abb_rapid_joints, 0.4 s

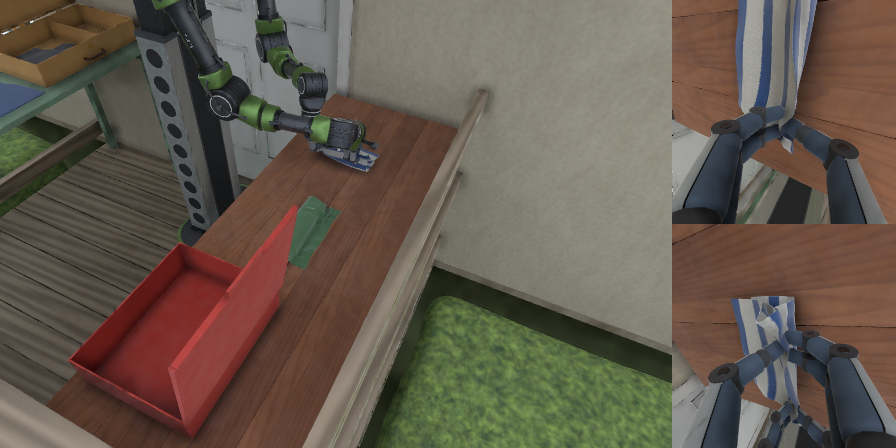R joints -7 16 75 61 -84 97, 551 -16 64, -4 37 -93, -5 -93 -37, 0, tips 0 -7 143, 12 9 145, -12 8 145. L joints -39 6 95 10 -90 128, 422 -12 63, 7 43 -90, 0 -90 -43, 0, tips 0 6 142, 12 -8 145, -12 -8 145. Torso joints 692. Base. Camera 948 -1111 973, -26 63 -73, 91 42 4
T_ROB_R: MoveAbsJ [-6.8,15.5,74.7,61.3,-84.0,97.2], vmax, fine, tool0;
T_ROB_R: g_MoveTo 0.0;
T_ROB_R: Set_thumb [0.0,-7.2,142.6];
T_ROB_R: Set_index [11.5,8.6,145.1];
T_ROB_R: Set_middle [-11.5,7.9,144.9];
T_ROB_L: MoveAbsJ [-39.0,5.9,95.3,9.5,-89.5,127.7], vmax, fine, tool0;
T_ROB_L: g_MoveTo 0.0;
T_ROB_L: Set_thumb [0.0,6.3,142.3];
T_ROB_L: Set_index [11.5,-7.8,145.4];
T_ROB_L: Set_middle [-11.5,-8.1,144.9];
Set_torso [691.7];
Set_base [0.0,0.0,0.0];

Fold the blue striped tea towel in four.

T_ROB_R: MoveAbsJ [0.8,15.5,66.7,68.5,-86.9,86.0], vmax, fine, tool0;
T_ROB_R: Set_thumb [0.0,-13.1,143.1];
T_ROB_R: Set_index [11.5,14.0,145.1];
T_ROB_R: Set_middle [-11.5,13.3,144.9];
T_ROB_L: MoveAbsJ [-45.8,12.3,81.5,3.3,-85.1,133.5], vmax, fine, tool0;
T_ROB_L: Set_thumb [0.0,13.2,142.8];
T_ROB_L: Set_index [11.5,-13.3,144.4];
T_ROB_L: Set_middle [-11.5,-13.5,144.9];
